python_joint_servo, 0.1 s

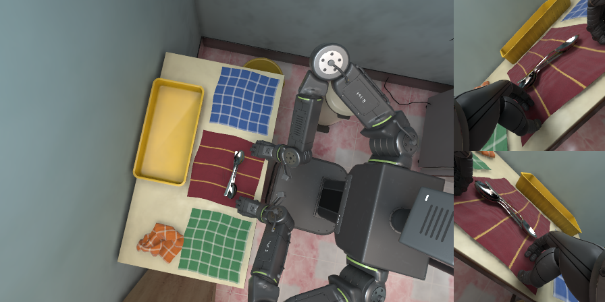R joints 109 34 -128 138 -138 73 -63, 408 -99 12, 0 0 -100, 100 0 0, 26, tips 13 20 104, 18 58 105, 3 59 105, -10 59 102, -23 61 92. L joints 115 27 -134 136 44 -68 124, 410 88 12, 0 0 -100, -100 0 0, 26, tips 13 -20 104, 18 -59 105, 3 -58 105, -11 -59 102, -23 -61 92. Torso joints 588. Base. Camera 517 -6 995, 2 -7 -100, -97 -26 0
right.servo_j([1.901, 0.591, -2.237, 2.404, -2.411, 1.273, -1.096])
right.gripper.move(0.026)
right.move_thumb(0.013, 0.020, 0.104)
right.move_index(0.018, 0.058, 0.105)
right.move_middle(0.003, 0.059, 0.105)
right.move_ring(-0.010, 0.059, 0.102)
right.move_little(-0.023, 0.061, 0.092)
left.servo_j([2.011, 0.464, -2.336, 2.382, 0.767, -1.182, 2.157])
left.gripper.move(0.026)
left.move_thumb(0.013, -0.020, 0.104)
left.move_index(0.018, -0.059, 0.105)
left.move_middle(0.003, -0.058, 0.105)
left.move_ring(-0.011, -0.059, 0.102)
left.move_little(-0.023, -0.061, 0.092)
torso.move(0.588)
base.move(0.000, 0.000, 0.000)

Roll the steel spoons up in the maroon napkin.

right.servo_j([1.897, 0.588, -2.237, 2.402, -2.414, 1.274, -1.093])
right.gripper.move(0.027)
right.move_thumb(0.013, 0.019, 0.105)
right.move_ring(-0.010, 0.059, 0.103)
left.servo_j([2.004, 0.460, -2.337, 2.377, 0.765, -1.183, 2.159])
left.move_middle(0.003, -0.059, 0.105)
